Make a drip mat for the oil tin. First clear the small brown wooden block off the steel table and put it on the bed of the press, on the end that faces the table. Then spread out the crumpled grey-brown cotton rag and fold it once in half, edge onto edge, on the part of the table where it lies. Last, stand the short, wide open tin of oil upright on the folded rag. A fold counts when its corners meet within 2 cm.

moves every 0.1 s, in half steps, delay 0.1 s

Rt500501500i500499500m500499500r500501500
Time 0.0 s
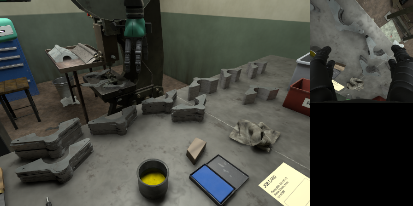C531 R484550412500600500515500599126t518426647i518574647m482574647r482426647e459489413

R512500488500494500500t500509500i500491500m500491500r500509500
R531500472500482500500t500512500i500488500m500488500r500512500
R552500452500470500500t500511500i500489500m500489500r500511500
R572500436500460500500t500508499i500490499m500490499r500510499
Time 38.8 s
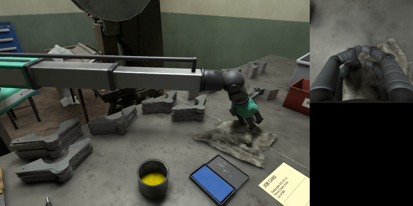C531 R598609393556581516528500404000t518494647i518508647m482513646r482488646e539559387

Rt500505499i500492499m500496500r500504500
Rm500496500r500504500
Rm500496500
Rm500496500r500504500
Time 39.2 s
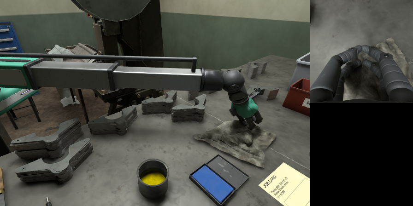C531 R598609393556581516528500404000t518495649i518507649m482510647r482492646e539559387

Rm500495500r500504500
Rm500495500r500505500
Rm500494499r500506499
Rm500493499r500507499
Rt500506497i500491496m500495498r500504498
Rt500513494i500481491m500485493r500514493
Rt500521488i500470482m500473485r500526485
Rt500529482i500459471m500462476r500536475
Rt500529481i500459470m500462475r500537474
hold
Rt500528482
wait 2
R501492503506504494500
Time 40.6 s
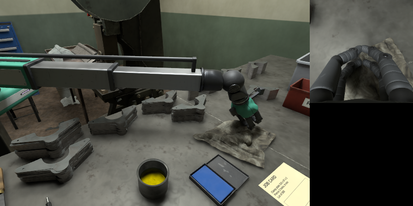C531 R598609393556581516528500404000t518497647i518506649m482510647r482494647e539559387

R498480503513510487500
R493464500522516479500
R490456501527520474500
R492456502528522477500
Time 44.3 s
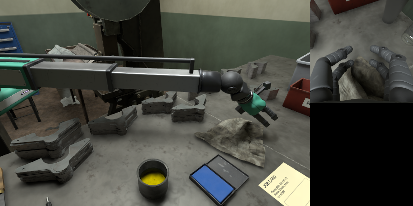C531 R607600390573566515520500402037t518474647i518526647m482526647r482474646e537559385

hold
R502510501500500507500
R504522500498500515500
R504534500495500523500
R503538499494500529500
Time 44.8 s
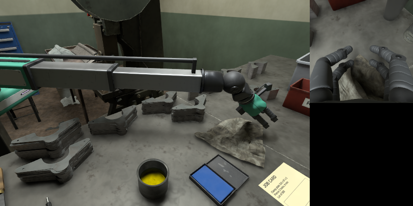C531 R607603390568572514520500402037t518474647i518526647m482526647r482474646e542559386

R503528499495500523500
R503516499497500512500
R500508500499500506500
hold
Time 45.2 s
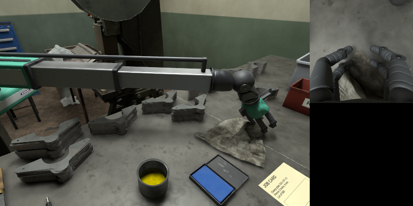C531 R607608390557581512520500402037t518474647i518526647m482526647r482474646e547558387

hold
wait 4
Rt500505500i500495500m500495500r500504500
hold
Rt500505500i500495500m500495500r500504500
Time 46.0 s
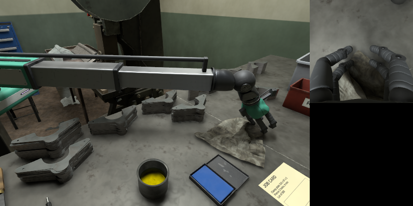C531 R607609390557582511520500402032t518476647i518524647m482524647r482476646e547558387

Rt500505500i500495500m500495500r500504500
Rt500505500i500495500m500495500r500504500
Rt500505500i500495500m500495500r500504500
Rt500505500i500495500m500495500r500504500
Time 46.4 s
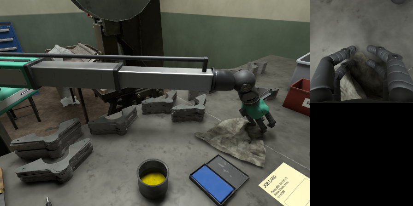C531 R607609390557582511520500402020t518483647i518518647m482519646r482480646e547558387

Rt500505500i500495500m500495500r500504500
Rt500505500i500495500m500495500r500504500
Rt500505500i500495500m500495500r500504500
Rt500505500i500495500m500495500r500504500
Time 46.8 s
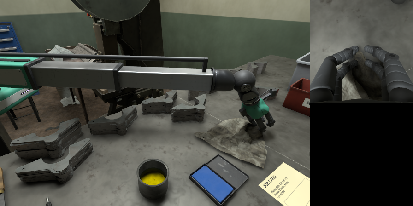C531 R607609390557582511520500402008t518489647i518513647m482514646r482485646e547558387

Rt500505500i500494500m500496500r500504500
Rt500505500i500494500m500496500r500504500
Rt500505500i500494500m500496500r500504500
Rt500506499i500493499m500496500r500504500
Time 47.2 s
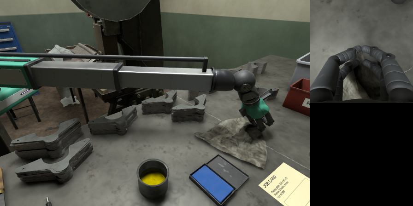C531 R607609390557582511520500402000t518494647i518508648m482509646r482489646e548558387

R502502501t500506499i500492499m500495500r500504500
Rt500505499m500495500r500504500
Rm500496500r500504500
Ri500493497m500495500r500504500
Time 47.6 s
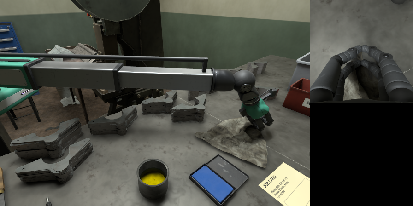C531 R607609390557582511520500402000t518495648i518507649m482505646r482492646e548559387

Rr500505500
Rr500505500
Rr500506499
Rt500506497i500491496m500495498r500504498
Rt500514493i500480490m500485492r500515492
Rt500522487i500468481m500473483r500527484
R502502501t500527483i500461473m500466476r500534477
R498496499500500496500t500519488i500470481m500475484r500526484
R496488495502500489500t500498496i500494493m500498495r500503495
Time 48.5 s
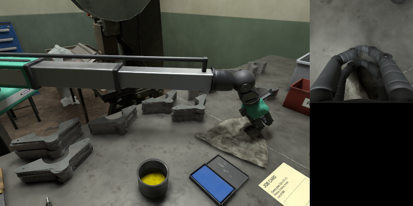C531 R607609390557581511520500402000t518497647i518506649m482503647r482494647e547559387

R494482494503500488500t500480500i500516498m500519500r500483500
R493482493503500488500t500482500i500521499m500523501r500479501
R496488495t500482501m500520502
R499496497500500496500
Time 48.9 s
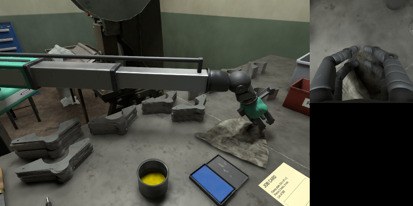C531 R606605389564576513520500402025t518479647i518520646m482521647r482479646e542558385

hold
R500500500t500499500i500502500r500499500
hold
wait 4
R501502498499508502500
